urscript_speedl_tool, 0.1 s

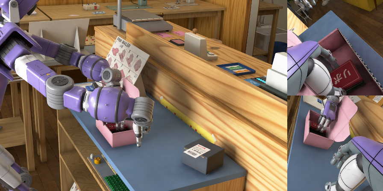R 5 742 1406, 1 99 14, 6 -14 99, 40, tips 15 20 124, 24 74 125, 7 75 125, -10 40 66. L -97 830 1701, 0 100 0, -41 0 91, 45, tips 15 -15 124, 24 -74 125, 6 -75 125, -10 -43 55. Base. Camera 1670, 1 37 93, 100 -3 0

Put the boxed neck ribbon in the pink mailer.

speedl(in_tool([0.000, 0.000, 0.000, 0.00, 0.00, 0.00]), a=5) # right
rq_move(150) # right
set_thumb([0.000, 0.000, 0.000]) # right
set_index([0.000, 0.000, 0.000]) # right
set_middle([0.000, 0.000, 0.000]) # right
set_ring([0.000, 0.000, 0.000]) # right
speedl(in_tool([0.004, -0.003, 0.037, 0.00, 0.00, 0.00]), a=5) # left
rq_move(175) # left
set_thumb([0.000, 0.000, 0.000]) # left
set_index([0.000, 0.000, 0.000]) # left
set_middle([0.000, 0.000, 0.000]) # left
set_ring([0.000, 0.000, 0.000]) # left
set_base([0.000, 0.000, 0.00])
